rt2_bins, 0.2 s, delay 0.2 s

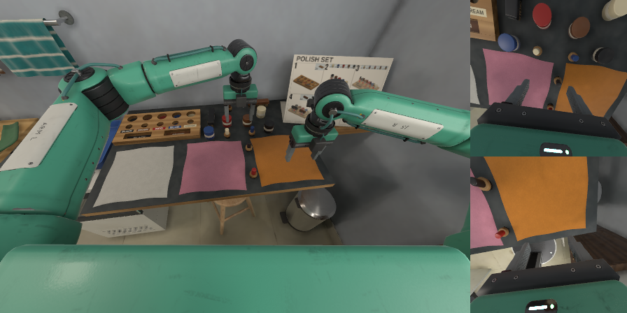R 451 -219 978, -1 0 -100, 10 -99 0, 79. L 618 -15 1005, 0 1 -100, 10 -100 -1, 79. Base. Head 0 52. Camera 131 -1 1388, 61 0 -79, 0 -100 0

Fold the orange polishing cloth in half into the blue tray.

0 128 128 119 128 128 131 89 134 101 122 129 129 131 89 128 128 128 128 128
